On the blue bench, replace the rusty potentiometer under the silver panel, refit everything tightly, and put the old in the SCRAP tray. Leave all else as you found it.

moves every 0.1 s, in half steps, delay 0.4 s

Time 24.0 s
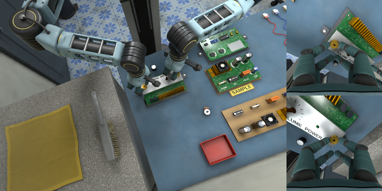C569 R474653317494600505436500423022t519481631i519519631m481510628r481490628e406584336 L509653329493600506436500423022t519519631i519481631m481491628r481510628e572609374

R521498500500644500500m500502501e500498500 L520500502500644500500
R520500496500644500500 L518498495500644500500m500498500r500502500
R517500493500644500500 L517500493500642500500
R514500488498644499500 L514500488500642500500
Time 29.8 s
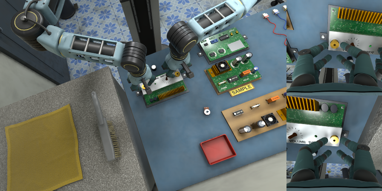C569 R477653318498600509403500477029t519477631i519522631m481517630r481482630e406586336 L512653331498600508403500478028t518523630i519478631m481483630r481517630e573606373

R515498486500644500500 L515500486500642500500r500501500
R511500484500644500500 L511500483500642500500
R505500483500644500500 L506500481500644500500
R499500481500642500500 L501500482500644500500
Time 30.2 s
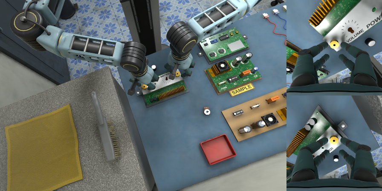C569 R480653318505600507420500560028t519478631i519522631m481522631r481479631e405586336 L516653330505600507420500560029t518523631i519477631m481479631r481521631e574601372

R495500482500642500500e500494500 L497498482500642500500
R493500483498636499500 L493498483500636500500
R493498488498612499500 L493498488500612500500
R494498492500582500500 L492500491499582502500
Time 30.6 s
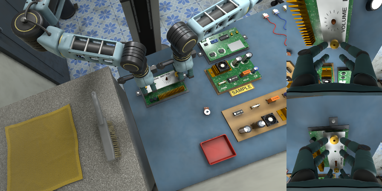C569 R482653314508600501494500600028t519478631i519522631m481522631r481479631e405586336 L518654326509600500494500600029t518523631i519477631m481478631r481522631e574597372

R497498497500548500500 L495500496499546502500
L498498499498522499500
L499498502
hold
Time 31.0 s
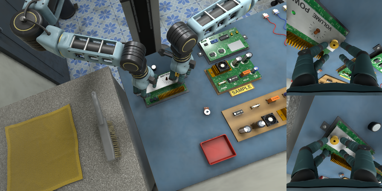C569 R481653311507600494564500577028t519478631i519522631m481522631r481479631e405585336 L517654323507600495564500576029t518523631i519477631m481478631r481522631e575595371

hold
Rt500505500i500496500m500496500r500504500 L499498502502498501500t500494499i500505500m500505500r500496500
R498500501500498500500
Rt500505500i500496500m500496500 L498500501502496501500t500494500i500505500m500505500r500496500
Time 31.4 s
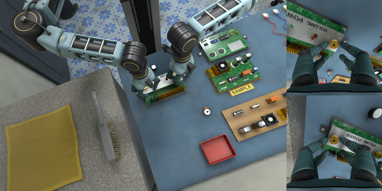C569 R481653311506600493575500566028t519478631i519522631m481522631r481479631e406585336 L516654323506600493575500566029t518523631i519477631m481478631r481522631e575595371

R499500502500494500500t500505500i500496500m500496500r500504500 L499500504500494500500t500496500i500505500m500505500r500496500
R501498504500480500500t499500500i500501500m500496500 L501500504500480500500t500501500i500501500r500496500e496510499
R504498507500460500500t500501500i500499500m500500501r500499500 L502498507500460500500t500497499i500504499m500504499r500497499
R505498512500426500500t500505498i500493498m500495498r500504498 L505498512500426500500t500493497i500511496m500508496r500492497
